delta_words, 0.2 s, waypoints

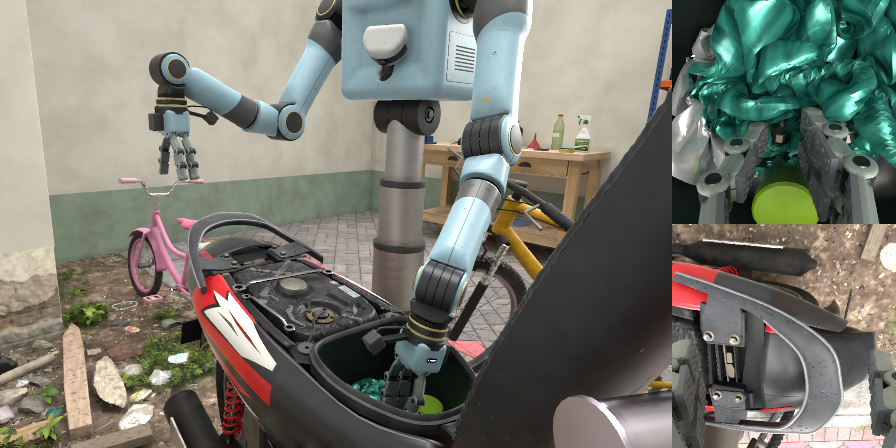R -357 131 1002, 0 100 0, -69 0 73, 104. L 116 470 648, -23 97 -3, -36 -6 93, 24. Camera 1057, 1 22 97, 100 -3 0

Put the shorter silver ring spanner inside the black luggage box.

R right 0 tipaway 0 L right 17 up 74 away 3 tipaway 0
